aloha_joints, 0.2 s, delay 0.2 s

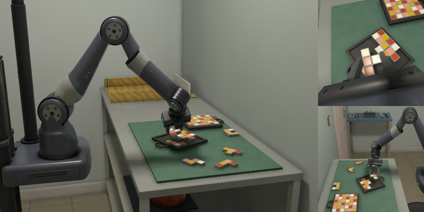R joints 11 44 90 -130 -61 -137, 528 66 80, 9 66 -74, 99 4 16, 48. Torso joints 508. Base. Camera 170 -1378 588, 19 94 -27, 98 -20 -1
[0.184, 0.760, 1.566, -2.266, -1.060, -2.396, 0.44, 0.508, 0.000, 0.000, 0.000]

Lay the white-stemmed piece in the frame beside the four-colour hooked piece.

[0.100, 0.807, 1.467, -2.449, -1.220, -2.374, 0.35, 0.508, 0.000, 0.000, 0.000]
